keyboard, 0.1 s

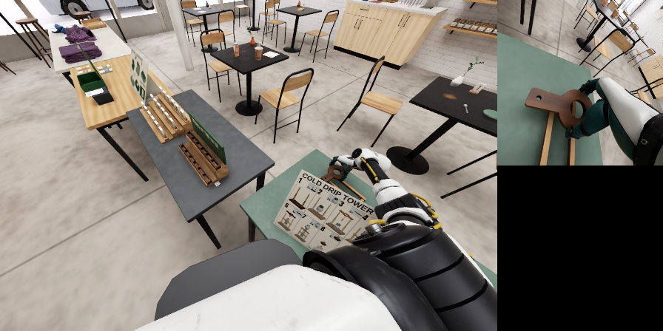R 469 717 512, 0 100 1, -25 -1 97, 83, tips 14 -2 125, 23 96 125, 6 97 125, -9 40 61, -21 39 55. Base. Camera 781, 0 79 61, 100 0 0

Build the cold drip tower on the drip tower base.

> a1 r14 w17 e4 x15 ring 0 0 -2 little 0 1 -1
